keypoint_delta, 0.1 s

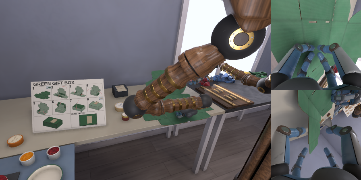R 478 449 1200, -87 41 -28, -40 -91 -12, 100, tips 0 -60 179, 60 0 179, 0 60 179, -60 0 179. L 340 604 920, -21 70 68, -83 -50 26, 22, tips 0 21 179, 20 0 179, 0 -20 179, -21 0 179. Base. Camera 632, 2 44 90, 100 -4 0

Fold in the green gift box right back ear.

R503507486537529512500540499t500500500i500500500m500500500r500500500 L500511499481490504521514491t500501500i525484507m512476507r500499499 B500500500
